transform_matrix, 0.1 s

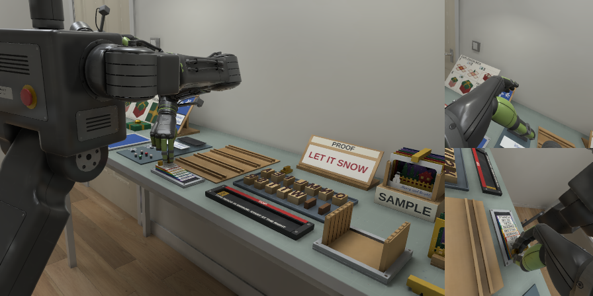R 374 -38 863, 0 0 -100, -88 -48 0, 7, tips 15 36 124, 25 59 126, 6 57 126, -10 43 56, -22 42 51. L 495 152 1175, 51 -69 -51, -86 -43 -26, 96, tips 15 12 123, 21 -106 124, 4 -106 125, -13 -107 122, -28 -104 102. Base. Camera -461 -714 1229, 83 48 -30, 51 -86 4
right matrix: 0.476 -0.879 0.000 0.374 -0.879 -0.476 0.000 -0.038 0.000 0.000 -1.000 0.863; gripper: 0.007; thumb: 0.015 0.036 0.124; index: 0.025 0.059 0.126; middle: 0.006 0.057 0.126; ring: -0.010 0.043 0.056; little: -0.022 0.042 0.051
left matrix: 0.039 -0.862 0.506 0.495 -0.574 -0.434 -0.695 0.152 0.818 -0.263 -0.512 1.175; gripper: 0.096; thumb: 0.015 0.012 0.123; index: 0.021 -0.106 0.124; middle: 0.004 -0.106 0.125; ring: -0.013 -0.107 0.122; little: -0.028 -0.104 0.102
base: 0.000 0.000 0.000

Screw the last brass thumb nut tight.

right matrix: 0.582 -0.813 -0.001 0.374 -0.813 -0.582 -0.002 -0.038 0.001 0.002 -1.000 0.864; gripper: 0.011; thumb: 0.015 0.033 0.124; index: 0.024 0.061 0.126; middle: 0.006 0.059 0.126; little: -0.021 0.042 0.051
left matrix: 0.040 -0.862 0.505 0.495 -0.575 -0.433 -0.694 0.152 0.817 -0.263 -0.513 1.175
